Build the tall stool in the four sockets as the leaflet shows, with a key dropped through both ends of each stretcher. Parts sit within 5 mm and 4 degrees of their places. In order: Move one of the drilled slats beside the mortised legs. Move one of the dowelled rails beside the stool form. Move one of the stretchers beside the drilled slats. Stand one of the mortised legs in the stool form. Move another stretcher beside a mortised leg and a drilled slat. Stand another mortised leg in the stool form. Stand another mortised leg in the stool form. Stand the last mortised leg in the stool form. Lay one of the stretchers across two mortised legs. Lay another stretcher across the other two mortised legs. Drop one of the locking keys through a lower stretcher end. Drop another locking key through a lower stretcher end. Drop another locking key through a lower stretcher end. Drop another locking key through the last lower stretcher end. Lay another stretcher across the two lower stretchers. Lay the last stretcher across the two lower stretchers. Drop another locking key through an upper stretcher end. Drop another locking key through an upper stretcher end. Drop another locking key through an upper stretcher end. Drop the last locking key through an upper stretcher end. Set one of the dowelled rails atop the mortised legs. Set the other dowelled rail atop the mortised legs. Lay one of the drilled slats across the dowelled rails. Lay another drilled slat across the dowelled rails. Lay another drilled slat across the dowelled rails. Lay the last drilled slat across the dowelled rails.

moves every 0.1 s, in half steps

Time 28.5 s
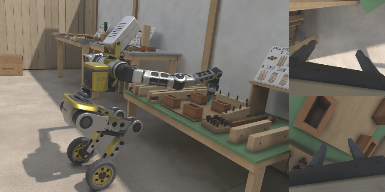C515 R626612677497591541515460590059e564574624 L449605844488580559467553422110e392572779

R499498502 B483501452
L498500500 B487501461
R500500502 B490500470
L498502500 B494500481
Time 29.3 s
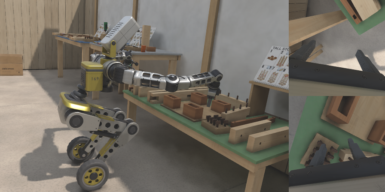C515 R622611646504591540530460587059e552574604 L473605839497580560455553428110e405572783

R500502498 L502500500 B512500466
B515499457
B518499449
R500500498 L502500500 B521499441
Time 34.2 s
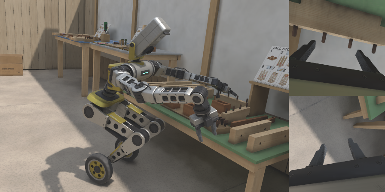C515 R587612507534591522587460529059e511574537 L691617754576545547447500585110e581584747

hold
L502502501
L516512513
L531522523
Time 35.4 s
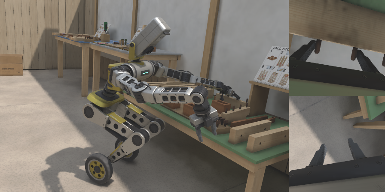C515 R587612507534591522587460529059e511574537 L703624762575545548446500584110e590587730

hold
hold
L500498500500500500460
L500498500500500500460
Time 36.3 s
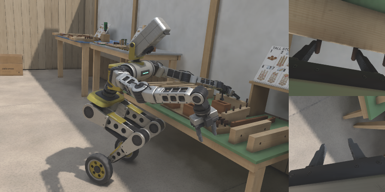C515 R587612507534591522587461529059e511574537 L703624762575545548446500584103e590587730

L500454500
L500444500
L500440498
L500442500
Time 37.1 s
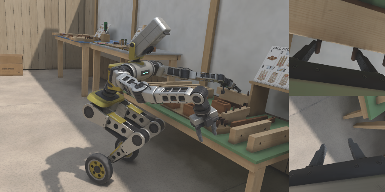C515 R587612507534591522587460529059e511574537 L703609762575545548446500584103e589581735

hold
L491486498505506495500
L481472499508512492500
L467460500510516489500
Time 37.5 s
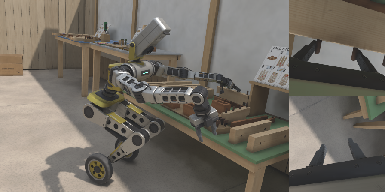C515 R587612507534591522587460529059e511574537 L701607761579542546450499587103e585581741

L460450496513522486500
L451444494515526486500
L449442492515530484500
L451442492515532484500
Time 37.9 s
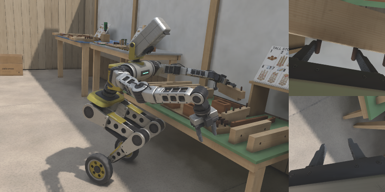C515 R587612507534591522587460529059e511574537 L691596760590529533467495594103e571576758

L450444490515532486500
L450446488514532488500
L451448487512532489500
L453452487512532489500
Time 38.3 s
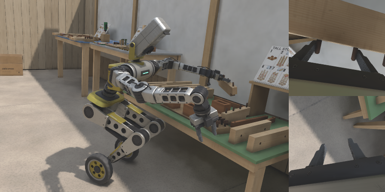C515 R587612507534591522587460529059e511574537 L682587757597520515487488598103e557566767

L455456485512534489500
L457460484512534489500
L458466482510534491500
L460472481510534491500
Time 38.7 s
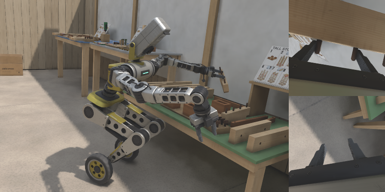C515 R587612507534591522587460529059e511574537 L671578753598513488515479597103e546561771

L462476479508534492500
L463482476509534494500
L465484474509534494500e479512505
L467486473506534492500
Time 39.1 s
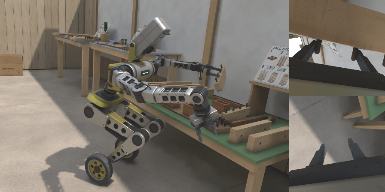C515 R587612507534591522587460529059e511574537 L664575749593511466536473589103e540565773

L468490471506536492500
L467494469507536494500
L469498467505534495500
L468502465505534495500
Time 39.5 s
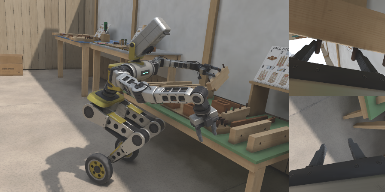C515 R587612507534591522587460529059e511574537 L656574741580510440559467573103e540567774

L468504463504536493500
L467506461505536495500
L467506459505536495500
L465508459505536495500
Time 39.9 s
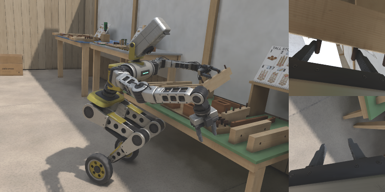C515 R587612507534591522587460529059e511574537 L649576734563510423574463556103e543568773

L463510458505536495500
L460510454505534495500
L459508453507534494500
L455506452507536494500
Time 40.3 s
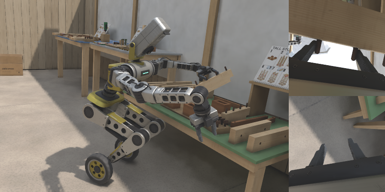C515 R587612507534591522587460529059e511574537 L640579723538513408586458530103e547568772

L452506450504536493500
L448506447505536495500
L441502447507536494500
L437498446509536494500
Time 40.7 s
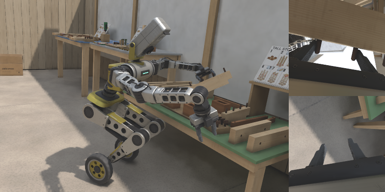C515 R587612507534591522587460529059e511574537 L629580712512517402589454503103e550568771

L433498447509534494500
L428494444509534496500
L422492445509534496500
L416492445511534495500
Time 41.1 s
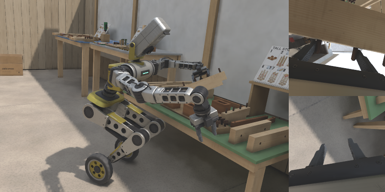C515 R587612507534591522587460529059e511574537 L613580700487525404585452477103e550568771

L412492446512534497500
L410496446514534499500
L411502448516532500500
L414512452517530504500
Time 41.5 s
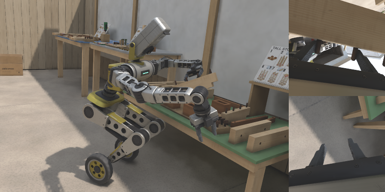C515 R587612507534591522587460529059e511574537 L594580688465536414575456451103e550567770

L419522456518528508500
L429540464521528509500
L439556470521526511500
L453574477522522515500
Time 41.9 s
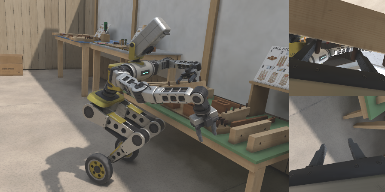C515 R587612507534591522587460529059e511574537 L578588680445545430565470430103e556568768

L465586482523520519500
L476596487523518519500
L483598490521516519500
L490582492517512516500e544518470
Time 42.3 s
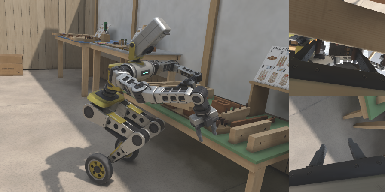C515 R587612507534591521587460529059e511574537 L573606677431547445558490419103e566572762

L495562495513508511500e536512472
L500544498507504504500
L500530500
L500520502
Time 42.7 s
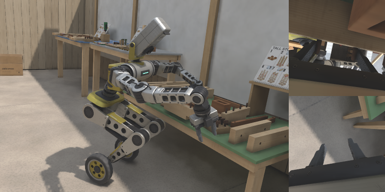C515 R587612507534591521587460529059e511574537 L571620676425546452554501416103e572574758

L500512502
L500506500
hold
hold
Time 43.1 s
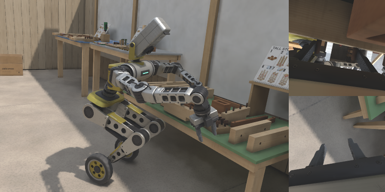C515 R587612507534591522587460529059e511574537 L571622676425546452554500416103e572574758

hold
L500504500
L502512501
L502514501
L500508500
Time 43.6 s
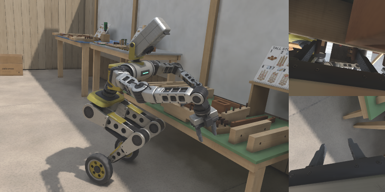C515 R587612507534591522587460529059e511574537 L572624676425546452554500416103e572575757

hold
L500502500
hold
hold
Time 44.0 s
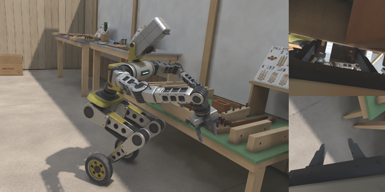C515 R587612507534591522587460529059e511574537 L572624676425546452554500416103e572575757

L498502500500500500510
hold
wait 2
L502500500
L509496504
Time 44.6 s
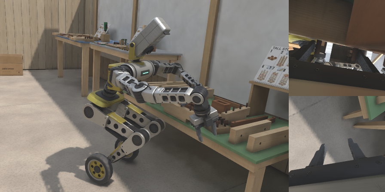C515 R587612507534591522587460529059e511574537 L572625676425546452554500416110e572575757

L519488512
L532480521
L539476525
L529482517
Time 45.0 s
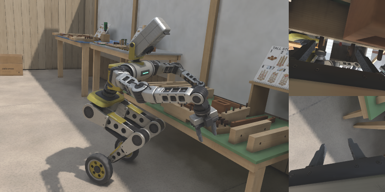C515 R587612507534591522587460529059e511574537 L578621680425546452554500416110e572574757

hold
hold
hold
L514498513500496494500
